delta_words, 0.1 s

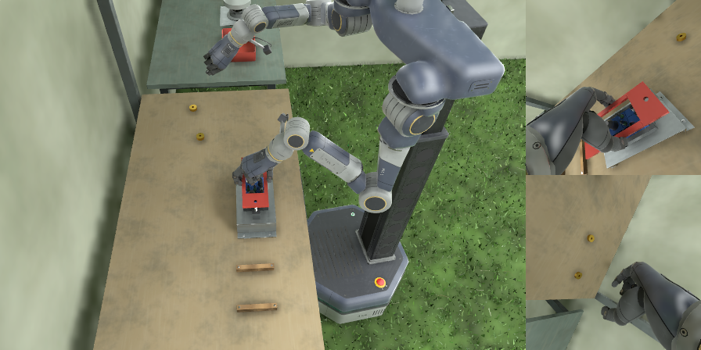R -184 932 1267, -56 66 51, -44 29 -85, 28, tips 15 17 124, 15 77 126, 7 44 74, -10 40 66, -21 39 60. L -31 1023 822, 0 100 0, 100 0 4, 72, tips 15 -7 125, 23 -94 127, 6 -93 125, -10 -43 56, -22 -42 51. Base. Camera 1154, -1 77 63, 100 1 0

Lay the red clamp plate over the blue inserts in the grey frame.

R right 0t500500500i500500500m500500500r500500500l501501500 L down 3 away 1 tipnear 1 close 15t500472497i500507501m500520497r500499499l501500500 B500500500
